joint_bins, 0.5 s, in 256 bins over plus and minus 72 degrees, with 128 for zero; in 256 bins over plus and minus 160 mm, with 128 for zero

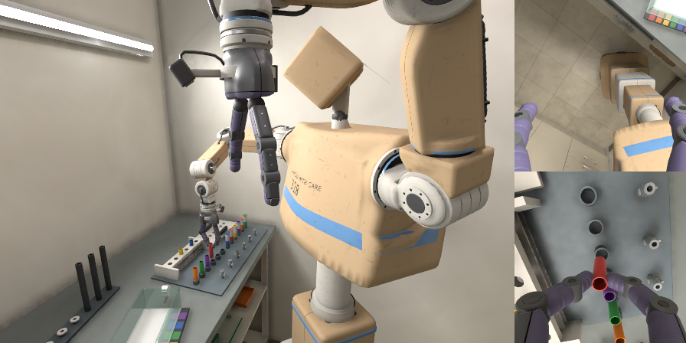R joints 91 67 -117 114 -65 -10 9, 288 -410 100, 0 1 -100, -58 81 1, 10, tips 0 -14 145, 0 12 146. L joints 167 5 -146 83 -85 78 -143, 327 243 554, 0 0 -100, 0 -100 0, 126, tips 0 75 146, 0 -74 147. Torso joints 649. Base. Camera 430 564 646, -32 -91 -25, -94 33 -1

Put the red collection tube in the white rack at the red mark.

135 102 131 87 122 151 117 0 128 128 128 128 128 128 128 128 128 128 128 128 128 255 128 128 128 128 128 128 128 128 128 128
